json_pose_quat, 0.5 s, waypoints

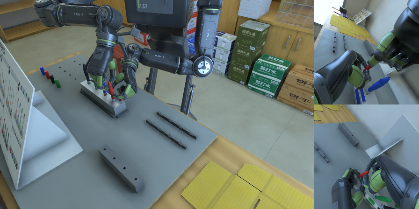R 492 -37 939, -3 4 -100, 99 -12 -4, 0, tips 17 35 106, 20 56 108, 7 45 63, -10 43 56, -22 42 51. L 495 -34 899, 81 -44 -39, -48 -88 0, 0, tips 18 -35 106, 18 -56 109, 7 -45 62, -10 -43 55, -22 -42 51. Base. Camera 981 314 1361, -71 -26 -66, -32 95 -3
{"right": {"position": [0.492, -0.037, 0.939], "rotation": [0.026, -0.750, -0.661, 0.000], "gripper": 0.000, "thumb": [0.017, 0.035, 0.106], "index": [0.020, 0.056, 0.108], "middle": [0.007, 0.045, 0.063], "ring": [-0.010, 0.043, 0.056], "little": [-0.022, 0.042, 0.051]}, "left": {"position": [0.495, -0.034, 0.899], "rotation": [0.138, 0.807, -0.205, 0.536], "gripper": 0.000, "thumb": [0.018, -0.035, 0.106], "index": [0.018, -0.056, 0.109], "middle": [0.007, -0.045, 0.062], "ring": [-0.010, -0.043, 0.055], "little": [-0.022, -0.042, 0.051]}, "base": [0.000, 0.000, 0.000]}

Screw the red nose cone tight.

{"right": {"position": [0.491, -0.037, 0.939], "rotation": [0.026, -0.780, -0.626, 0.006], "thumb": [0.019, 0.041, 0.103], "index": [0.020, 0.050, 0.105], "ring": [-0.011, 0.043, 0.055], "little": [-0.021, 0.041, 0.051]}, "left": {"position": [0.495, -0.034, 0.898], "rotation": [0.138, 0.808, -0.206, 0.535], "thumb": [0.020, -0.046, 0.100], "index": [0.022, -0.043, 0.099], "ring": [-0.010, -0.044, 0.055], "little": [-0.021, -0.041, 0.052]}}
